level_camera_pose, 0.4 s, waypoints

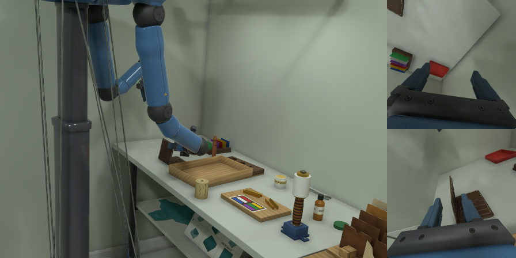R -54 576 1947, -53 25 81, 85 17 50, 45. L -203 417 2264, 16 94 30, -79 -6 61, 94. Base. Camera 1464, 2 24 97, 100 -6 0
R486644737447525581585517550045 L449604816516594530421494561094 B500500500

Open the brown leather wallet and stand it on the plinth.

R482649743446526580584518551045
